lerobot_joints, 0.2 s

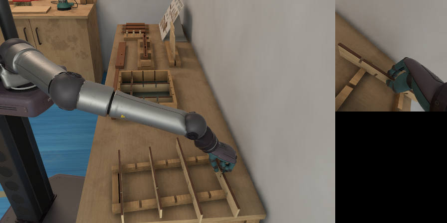R joints 37 88 65 45 -58 38 -20, 779 -133 49, 0 0 -100, 95 30 0, 1, tips 15 37 124, 25 53 126, 5 53 124, -9 40 60, -20 39 56. Torso joints 711. Base. Camera 669 -797 724, -9 82 -57, 99 13 2
{"j1.pos": 37.1, "j2.pos": 88.4, "j3.pos": 64.7, "j4.pos": 45.3, "j5.pos": -57.7, "j6.pos": 37.8, "j7.pos": -20.2, "grip.pos": 1, "thumb_x.pos": 15.0, "thumb_y.pos": 37.0, "thumb_z.pos": 123.6, "index_x.pos": 24.5, "index_y.pos": 52.6, "index_z.pos": 125.6, "middle_x.pos": 5.4, "middle_y.pos": 53.0, "middle_z.pos": 124.2, "ring_x.pos": -9.5, "ring_y.pos": 40.1, "ring_z.pos": 59.7, "little_x.pos": -20.4, "little_y.pos": 38.8, "little_z.pos": 55.7, "t1.pos": 711.3, "forward.pos": 0.0, "left.pos": 0.0, "turn_left.pos": 0.0}

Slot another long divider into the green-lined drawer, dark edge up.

{"j1.pos": 37.1, "j2.pos": 88.4, "j3.pos": 64.7, "j4.pos": 45.3, "j5.pos": -57.7, "j6.pos": 37.9, "j7.pos": -20.3, "grip.pos": 0, "thumb_x.pos": 17.0, "thumb_y.pos": 54.9, "thumb_z.pos": 116.5, "index_x.pos": 21.5, "index_y.pos": 42.5, "index_z.pos": 121.6, "middle_x.pos": 5.2, "middle_y.pos": 45.7, "middle_z.pos": 120.2, "ring_x.pos": -9.6, "ring_y.pos": 40.2, "ring_z.pos": 59.0, "little_x.pos": -19.4, "little_y.pos": 37.8, "little_z.pos": 56.7, "t1.pos": 711.3, "forward.pos": -0.1, "left.pos": 0.0, "turn_left.pos": 0.0}
